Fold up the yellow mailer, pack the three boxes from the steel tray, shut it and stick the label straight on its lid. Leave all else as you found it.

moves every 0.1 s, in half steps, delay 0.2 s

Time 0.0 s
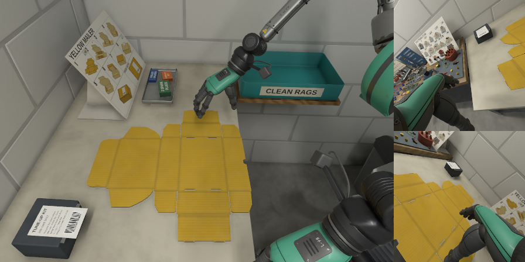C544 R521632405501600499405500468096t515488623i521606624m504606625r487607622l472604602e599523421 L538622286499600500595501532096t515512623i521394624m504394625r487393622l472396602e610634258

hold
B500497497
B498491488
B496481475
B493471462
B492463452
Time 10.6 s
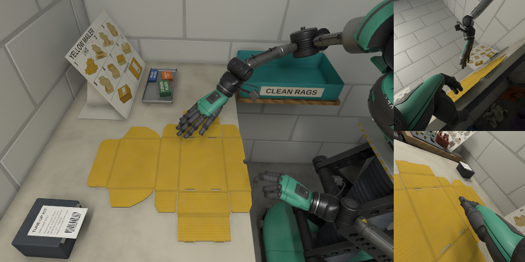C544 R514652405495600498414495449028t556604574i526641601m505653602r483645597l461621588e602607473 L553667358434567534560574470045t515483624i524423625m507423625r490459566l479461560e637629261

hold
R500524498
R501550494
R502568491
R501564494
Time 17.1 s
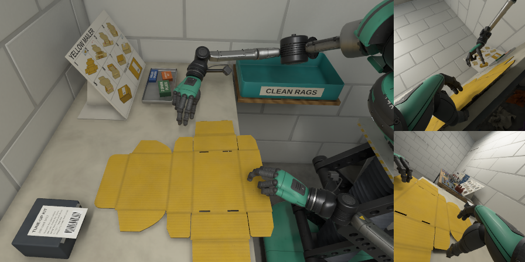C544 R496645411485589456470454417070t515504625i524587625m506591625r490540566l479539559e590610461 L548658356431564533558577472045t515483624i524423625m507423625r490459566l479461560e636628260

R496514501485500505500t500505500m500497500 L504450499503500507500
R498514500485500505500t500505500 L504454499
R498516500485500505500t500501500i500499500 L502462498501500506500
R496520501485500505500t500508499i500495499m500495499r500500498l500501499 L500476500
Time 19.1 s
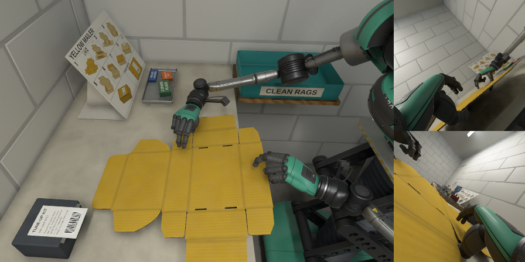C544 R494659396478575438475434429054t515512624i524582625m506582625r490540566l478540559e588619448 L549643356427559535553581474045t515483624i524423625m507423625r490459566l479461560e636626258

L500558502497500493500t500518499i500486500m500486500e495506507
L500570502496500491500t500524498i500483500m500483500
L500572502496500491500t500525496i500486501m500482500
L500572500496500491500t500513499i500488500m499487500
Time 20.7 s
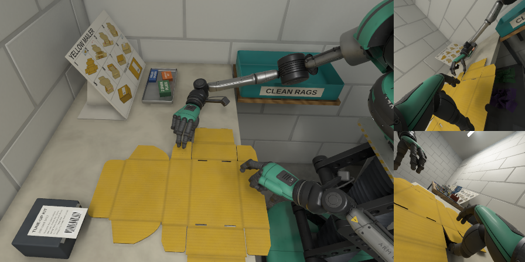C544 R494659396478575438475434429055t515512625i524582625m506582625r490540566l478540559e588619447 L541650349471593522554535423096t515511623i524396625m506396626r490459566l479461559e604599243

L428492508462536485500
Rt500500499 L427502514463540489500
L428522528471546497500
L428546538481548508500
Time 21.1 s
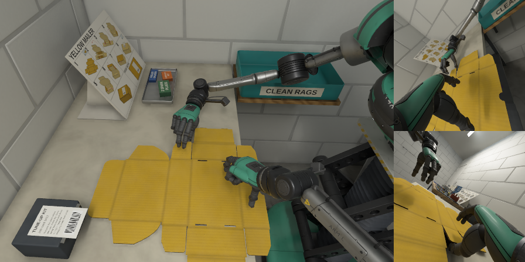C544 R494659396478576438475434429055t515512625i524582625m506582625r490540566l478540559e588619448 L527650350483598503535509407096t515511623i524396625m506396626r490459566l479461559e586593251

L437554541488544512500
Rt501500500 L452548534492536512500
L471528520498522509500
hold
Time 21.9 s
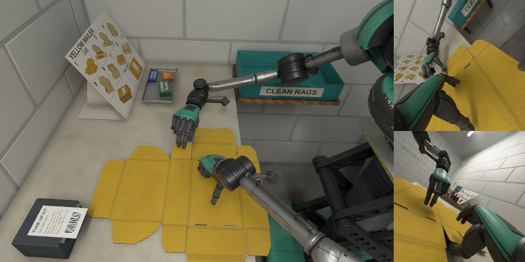C544 R494659396478575438475434429055t515512624i524582625m506582625r490540566l478540559e588619447 L515660357476597501505502400096t515511623i524396625m506396626r490459566l479461559e573597267

L484522458500502500500
L479530445500504500500
L486526462
Rt499500500 L497518486
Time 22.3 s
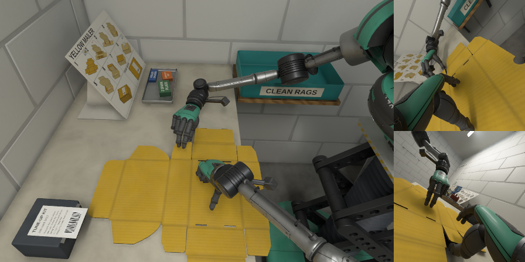C544 R494659396478575438475434429055t515512624i524582625m506582625r490540566l478540559e588619447 L512663351476597501504502400096t515511623i524396625m506396626r490459566l479461559e575598265

L502514500
L502514500
L500518500
L500522498t502498501m501499500
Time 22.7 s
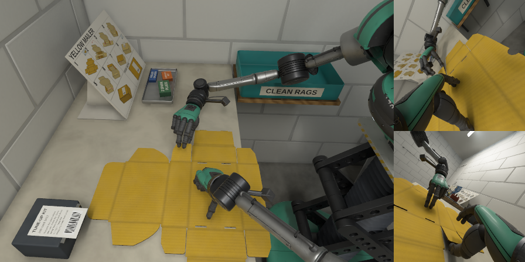C544 R494659396478575438475434429056t514511624i524582625m506582625r490540566l478540559e588619447 L512665350475597502503503400096t514512623i523395625m506396625r490459566l479461559e576599265

Li500501500
L502524498t502497501
Rt501502500
Lt503496502m501498500
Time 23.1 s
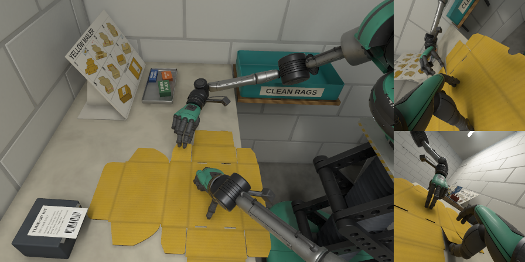C544 R495659396478575438475434429056t514511624i524582625m506582625r490540566l478540559e588619447 L512665350475597502503503400096t514513623i523395624m506396626r490459566l479461559e576599265

Rt502502501 Lt503495502
Lt504494502i501502501
hold
R490502490500502500500t501503500 L500526498t504494502m500499499
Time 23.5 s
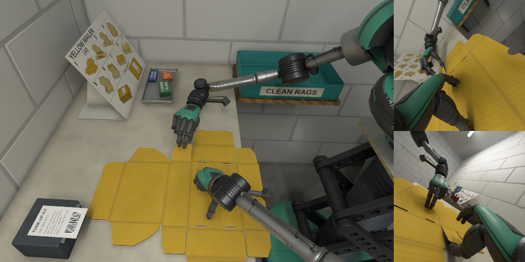C544 R495659396478575438475434429056t515511625i524582625m506582625r490540566l478540559e588619447 L512665350475597502503503400096t514513623i523395625m507395625r490459566l479461559e576599265

R483502477500506500500t501503500 Lt504493502
R479500465 Lt502494502i500502501m500501500
R478496461 Lt501491503i500504501m500504501r500500498l500500499
R479486467507498497500t501502499 Lt501488503i500505501m500506501r500500497l500500497
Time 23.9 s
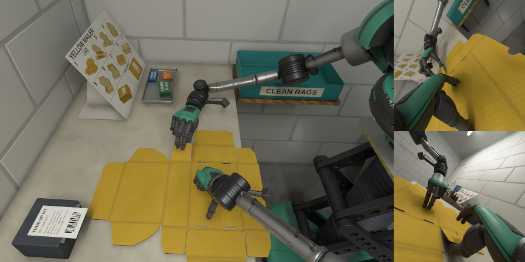C544 R493659393476575439473434430055t515512625i524582625m506582625r490540566l478540559e587620445 L511665350475597502503503400096t514513623i523396625m507395625r490459566l479461559e576599265

R483478473515496493500 Ll501500497
R486472472521498492500t500502499 Lt501490503i500502501m500503501r500500497
R491472463525500491500 Lt501492503m500502501r500500497l501499498
R490476451532500488500t499501500 Lt502494502i501500500m500501500l500500498
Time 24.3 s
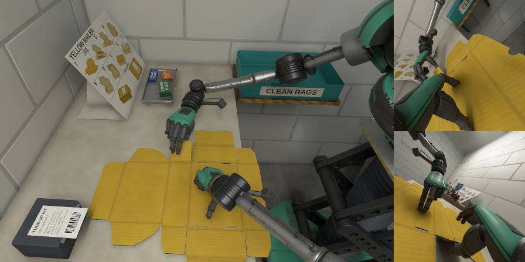C544 R490656387480581445472441424054t516512624i524582625m506582625r490540566l478540559e583617444 L512665350475597503503504400096t514512622i523398625m506397625r490460563l479461557e576600265

R489484443536498487500 Lt502495502m500501500r499499498l500499498
R489496435538500486500e457456480 Li501500500r499499500l499500500
R491510432538500486500 Lt502492502i501501500
R492522436534500487500 Lt502493502r500500501l500500501
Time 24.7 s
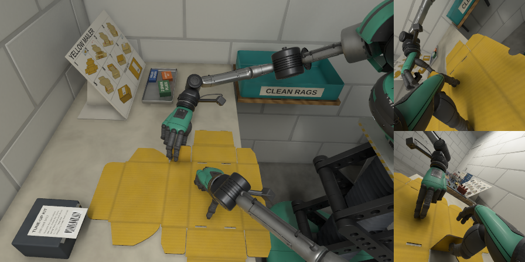C544 R489653377487593465469463413055t515511624i524582625m506582625r490540566l478540559e578610443 L512665350475597502503503400096t513514622i523397625m506397625r490459560l479460555e576599265

R493534442530500488500t500503500 Lt502494502i501500500
R493542452525500491500 Lt502494502m500500501r500500501l501500501
R493544463517500493500 Lt502495502r500500501
R496534480509500496500 Lr500500502l501500501
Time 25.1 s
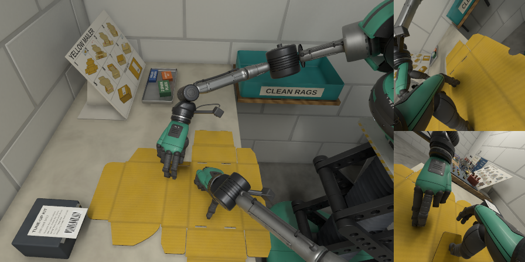C544 R489658366495599486466485407054t515512624i524582625m506582625r490540566l478540559e571604432 L512665350475597502503503400096t513514622i523397625m506397625r490459561l478460556e576599265

Ll500500501
Lt502492502i501501500m500501500
R496506501 Lt502487503i500504501m500504500r500500498l500500499
Rt501500500 Lt502487504r500500497l501499498
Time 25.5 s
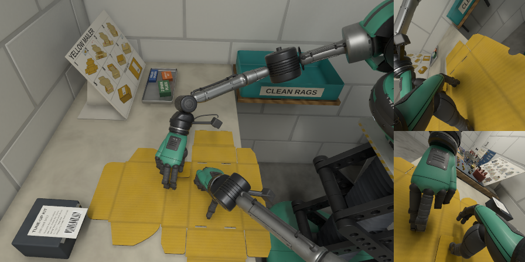C544 R489662364496599490466490406053t515513624i524582625m506582625r490540566l478540559e569604427 L512665350475597503503504400096t513513622i523397625m506397626r490459563l478460557e576599265

Lt502488504i500503501
Rt501500501 Lt502490503i501501500m500501500r500500497l501499498
R497498505t500505500i500495500m500496500 Lt502493502r500499498l500500498
R499482515496500501500 Lt502494502i501500500m500499500r500499499l500500499
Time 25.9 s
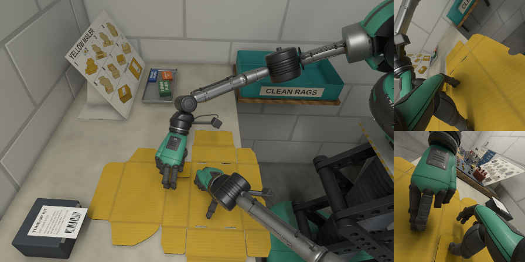C544 R488662364496599490466490406054t515512624i524582625m506582625r490540566l478540559e569604427 L512665350475597503503504400096t513512623i523397625m506398625r490459560l479459555e576599265

R501468526494502501500i500495500m500496500 Lt502495502r500500501l500501501
R501466536494502501500t500504500i500495500m500496500 Lt502496502r500501502l500501502
R498474543496498499500t500503500i500495500m500496500 Li501500500r500501503l500501502
R497486545499494496500t500503500i500495500m500496500 Lm500499500l501500502
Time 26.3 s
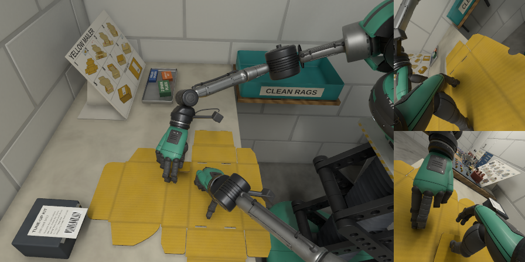C544 R489657368495599488466487407044t515518624i524576625m506577625r490540566l478540559e571604434 L512665350475597502503503400096t513513623i523397625m506398625r490459560l478460555e576599265

R493496548501490494500t500504500i500495500m500496500 Lt502496501r500500502l501500502
R491504551502486491500i500495500m500496500 Lr500500502
R493508546502484489500t500504500i500495500m500496500 Lt502495502
R493508538502484491500t500504500i500495500m500496500 Lt502494502i501501500
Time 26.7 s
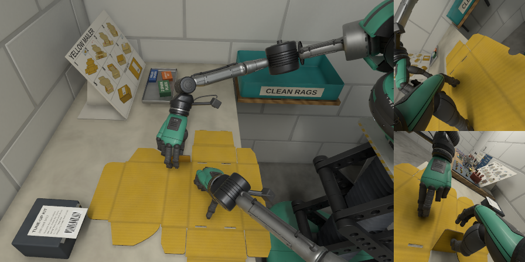C544 R489655378499599488471488405034t515522624i524569625m506572625r490540566l478540559e570602435 L512665350475597502504503400096t513513622i523397625m506397625r490459563l479460557e576599265

R495506525503488493500t500504500i500495500m500496500 Li501500500r500500499
R496504513t500504500i500495500m500496500 Lt502495502
Rt500504500i500495500m500496500
Rt500504500i500495500m500496500 Lt502494502r500500501
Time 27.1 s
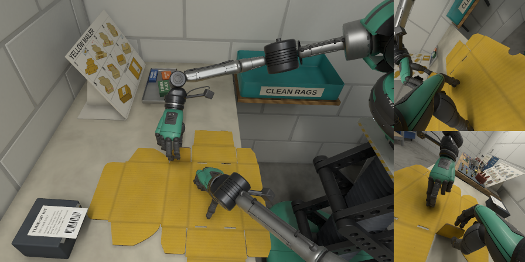C544 R488655383505599489478491403024t515526624i524563625m506567625r490540566l478540559e568598431 L512665350475597502503503400096t513513623i523397625m506397625r490459563l479460557e576599265

Rt500504500i500495500m500496500 Lt502493502i501501500m500501500r500500499l500500499
Rt500504500i500495500m500496500 Lt502494502
Rt500504500i500495500m500496500
Rt500504500i500495500m500496500 Lt502492503m500501501l500500499
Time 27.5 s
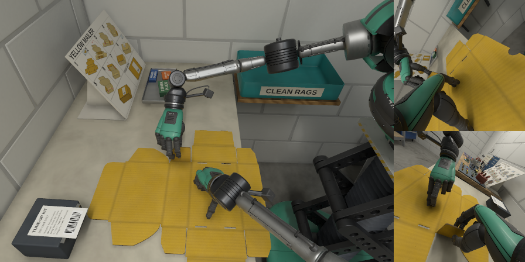C544 R489656384505599490478491403014t515531624i524557626m506562625r490540566l478540559e568598431 L512665350475597502504503400096t513513622i523397625m506397625r490459562l479460557e576599265

Rt500505500i500494500m500496500 Lr500499499
Rt499505500m500496500 Lt502493502
Rt499505500m500496500 Lt502494502
Rt500505500m500496500 Lt502495502m500499500
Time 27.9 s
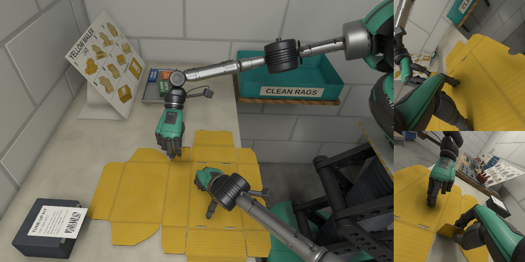C544 R488656384505599490478491403004t515536624i524551626m506557625r490540566l478540559e568598431 L512665350475597503503504400096t513513623i523398625m506397625r490459561l478460556e576599265

Rt500500499m500496500 Lt502491503i501501501m500502501
Rt500501499i500498499m501500500 Lt502490503m500502500r499500499l500499499
Rt501509497i499494498m500498498r500500499 Lt502491503r499500498l500499498
R494504501t502518495i498492497m500495497r500500497l501500498 Lt502493502i500502501m500501500
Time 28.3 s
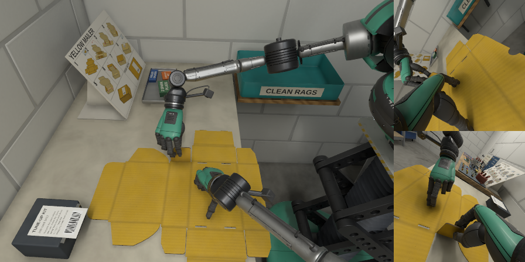C544 R488655383504599490478491403001t515536624i524551626m506554626r490540566l478540559e568598431 L512665350475597503503504400096t513512623i523396625m506397626r490459561l478460555e576599265

R494506499t502523492i497490496m499492496 Lt502495502i500502501m500499500r501500500l501500500
Rt502520492i496489496r500500497l501500497 Lt502496501r500500502l501501501
Ri496488495m499491495r500500497 Li501501500l501501502
R494506501r500500497l500500498 Lt502497501r500501502l500501502
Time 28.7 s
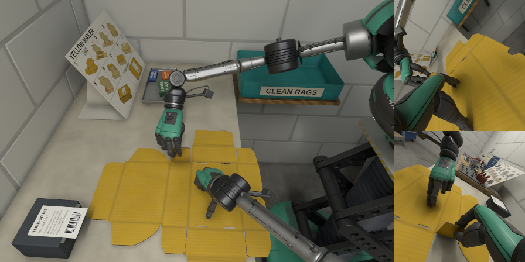C544 R488656383505599490478491403000t515539624i525550626m506554625r490540563l479540557e567598430 L512665350475597503503504400096t513512623i523396625m506398625r490459560l479460555e576599265

Rr500500497l500500498 L500526498m500498500r500501502l500500502
R494504501
Rm499492496r500500497l500501498 Lt502498501r500500502
R502498500 Ll501500501
R514490499500500502500r500501498l500501498
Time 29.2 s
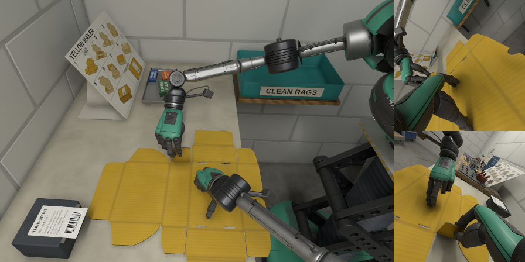C544 R488656384505599490478491403000t515539624i525550626m506554624r491540560l479540554e567598430 L512665350475597503503504400096t513512622i523395624m506397625r490460563l478460557e576600265

R527482501499500506500e526516572 L502526498
R537482501500500510500 L502526498496500499500
R540486498500500520500t504520492r499501499l500501498 Lr500500501
R538490497500500533500 Ll500500501
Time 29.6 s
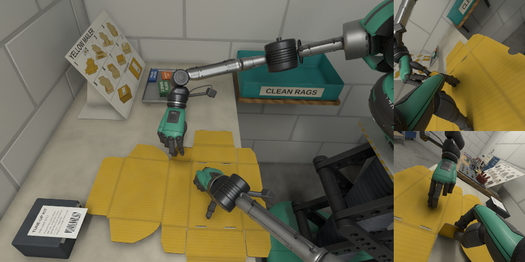C544 R492654384501599490478491403000t513539624i525549625m505554624r491541558l478541552e572601441 L511665350475597503503504400096t513512622i523395624m506396625r490459564l479460558e576599265

R536496497502500540500
R536500497502498542500t506520493i495488495r500502499
R536504497502498542500
R536508499502498542500
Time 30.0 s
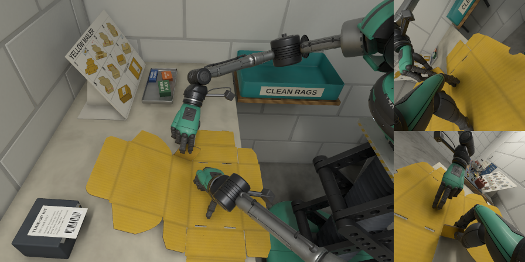C544 R498652383478597491480487403000t512539624i525549625m505553624r490541557l478542551e583605456 L512665350475597503503504400096t513512622i524395624m506396625r490459565l479460559e576599265

R536514499502500542500t508521492
R536518497502500542500
R534522497502498542500
R532526498502498540500
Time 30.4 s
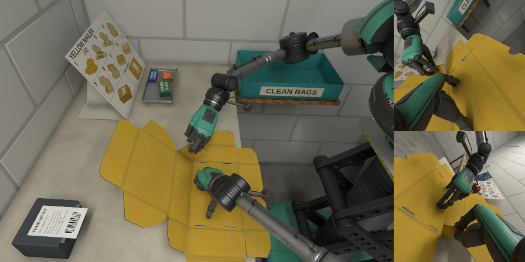C544 R504652383450586492485483403000t512539624i524549625m505553624r490543556l478542550e594608466 L512665350475597503503504400096t513512623i524395624m506396625r490459565l479460559e576599265

R528530499502498540500
R528532499502500540500
R524534499503500536500
R520536498504500530500t509521491i495487494m500493497
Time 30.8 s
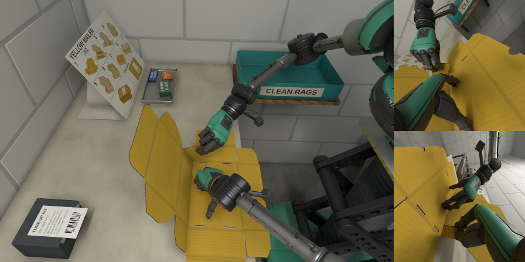C544 R510654383424565492492479402000t512539624i524549625m505553624r490543556l478542550e605614469 L512665350475597503503504400096t513512623i523395624m506396625r490459565l479460559e576600265

R512530500504500520500
R504524501502500508500 L499528496
Rt512520492i502488495
hold
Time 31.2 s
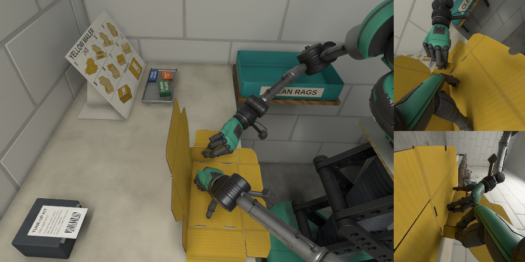C544 R513657382415552493496480402000t510539624i517550625m505553624r490543556l478542550e613621467 L512665350475597503503504400096t512512622i523395624m506396625r490459565l479460559e576600265

hold
Ri498487494
R496502501500500500500
hold
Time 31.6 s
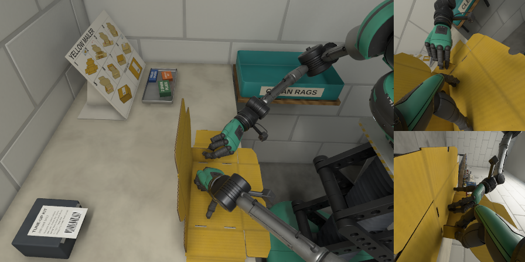C544 R513656382415552493496479402000t512539624i523550626m505553624r490543556l478542550e613621467 L512665350475597503503504400096t512511623i523394624m506396625r490459565l479460559e576600265

R496504499
hold
hold
hold
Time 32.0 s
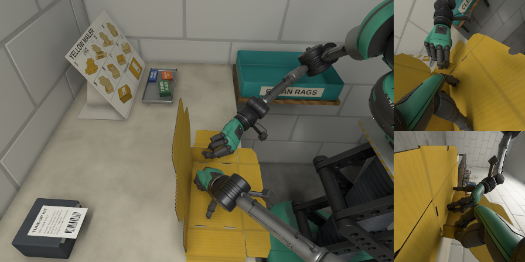C544 R513656382414551492496479402000t513539624i524550625m505554625r490543556l478542550e613621467 L512665350475597503503504400096t512512623i523394624m506396625r490459565l479460559e576600265

R496502501500500500500i495486494
hold
hold
Rt510520492i503487495
hold
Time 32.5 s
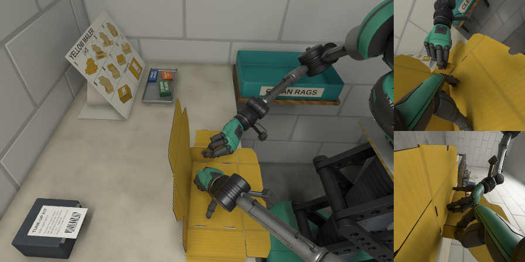C544 R512656382414550492496479402000t513539624i517551625m505553625r490543556l478542550e613621467 L512665350475597503503504400096t512512622i523395624m506396625r490459565l479460559e576600265

Rt505510497i501493497m500496498
Rt498500500i494500500m500499500
Rt498499500i494501500m500501500
Rt499499500i496501500m500502500
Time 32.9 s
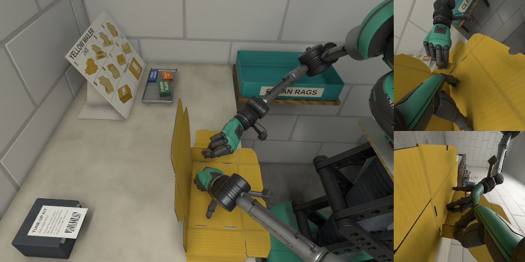C544 R512655382414550492496479402000t514538624i520551626m506554625r490543556l478542550e613621467 L512665350475597503503504400096t512512622i523394624m506396625r490459565l479460559e576600265

Rt500499499i498501499m500502499
Rt501498500i498503500m500503500
Rt502492500i500512501m500509501r500499502l500499501
Rt502487500i502517501m500514501r500498506l501498505
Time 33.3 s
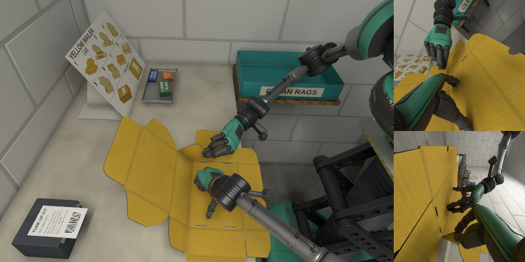C544 R513656382414551492496479402002t512537624i517552625m505555624r490543556l478542550e613621467 L512665350475597503503504400096t512512623i523394624m506396625r490459565l479460559e576600265

Rt501483500i504520500m501518500r500498505l500498504
Rt501486500i503515500m501513500r500497505l501499506
Rt501492500i504510499r500498503l500499504
Ri504504499r500499503l501500504
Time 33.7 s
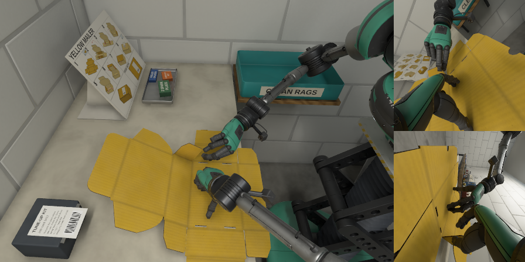C544 R513656382414551492496479402034t514522624i519570626m506572625r490541561l478540555e613621467 L512665350475597503503504400096t512512623i523394624m506396625r490459565l479460559e576600265

Rl500500502
Ri502501500r500500502
Rr500501501l500500501
Rr500501501
